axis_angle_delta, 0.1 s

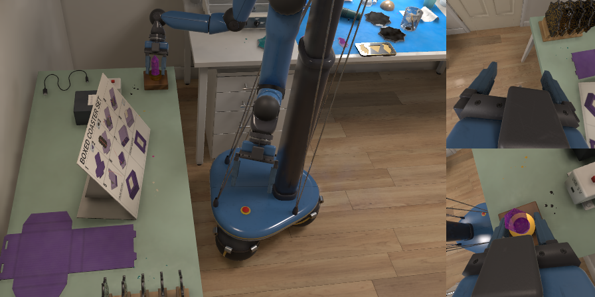R 495 -140 61, 6 68 -73, 100 -9 0, 54. L 188 623 240, 17 65 -74, 96 -26 0, 94. Base. Camera 391 1484 1288, -9 -69 -72, -100 6 6

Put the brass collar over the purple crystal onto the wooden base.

right position: 0.0 -0.1 -0.4; rotation: 0.00 0.00 -1.00 10.0; gripper: 4.4
left position: 0.0 0.0 0.0
base: 0.0 0.0 0.0
